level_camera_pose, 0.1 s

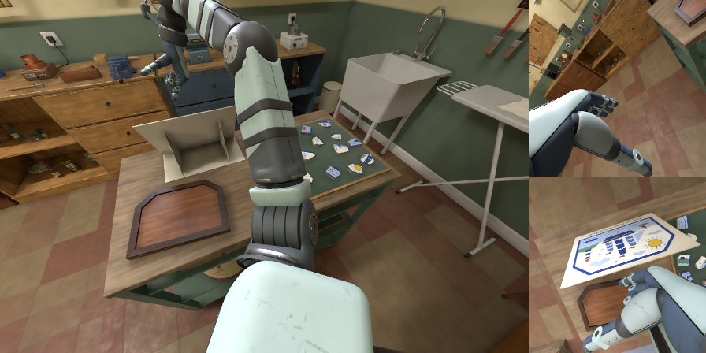R -292 222 511, -63 51 -59, 35 86 37, 60, tips 13 -10 103, 13 88 104, 5 36 63, -8 34 56. L -458 293 -341, -1 100 0, 70 1 -71, 81, tips 13 10 103, 18 -89 104, 3 -90 105, -11 -90 102. Base. Head -75 50. Camera 567, 0 77 64, 100 0 0
R427555378437551441535586537060t500500500i500500500m500500500r500500500 L385573165499600500570501429081t500500500i500500500m500500500r500500500 B500500500 E500500

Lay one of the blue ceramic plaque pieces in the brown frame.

R434554383440558444533581549059i500499500
